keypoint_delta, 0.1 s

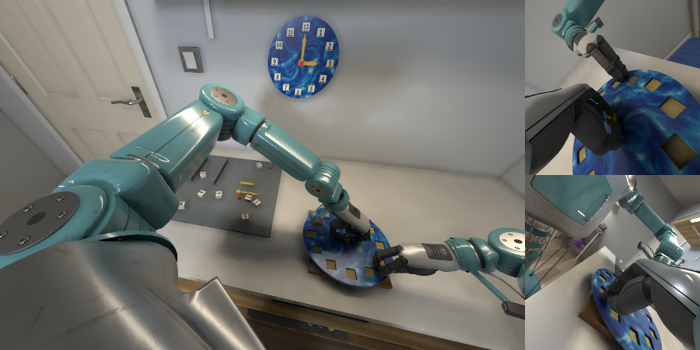R 294 457 172, -40 91 9, -89 -41 18, 0, tips 12 46 120, 23 47 125, 3 52 126. L 238 472 262, 0 100 0, -97 0 26, 8, tips 18 -31 106, 18 -63 108, 7 -43 68. Base. Head 47 41. Camera 503, 0 66 76, 100 0 0

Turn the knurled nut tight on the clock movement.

R499503500501500499501500499t499495501i502504501m500499500 L500500500509500502491500498t500496498i501507497m500500497 B500500500
